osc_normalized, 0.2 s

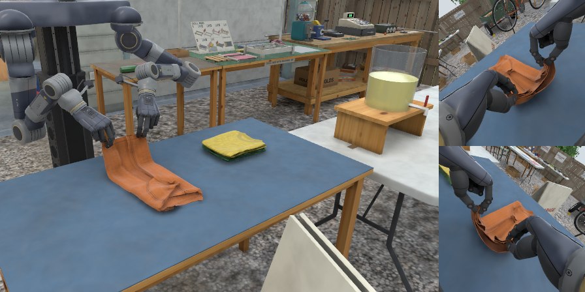R 370 -64 117, -3 22 -98, 93 37 6, 0, tips 16 43 122, 23 55 125, 4 57 125, -10 43 56, -22 42 51. L 367 70 115, -3 -21 -98, -93 37 -5, 0, tips 16 -45 121, 24 -57 125, 6 -56 124, -10 -43 56, -22 -42 51. Base. Camera 1480 -600 639, -66 63 -41, 68 73 3

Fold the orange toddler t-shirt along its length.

[0.099, -0.001, 0.068, 0.008, 0.027, -0.033, 1.00, 0.000, 0.000, 0.000, 0.000, 0.000, 0.000, 0.000, 0.000, 0.000, 0.000, 0.000, 0.000, 0.000, 0.000, 0.000, 0.106, 0.006, 0.067, -0.003, 0.027, 0.032, 1.00, 0.000, 0.000, 0.000, 0.000, 0.000, 0.000, 0.000, 0.000, 0.000, 0.000, 0.000, 0.000, 0.000, 0.000, 0.000, 0.000, 0.000, 0.000]
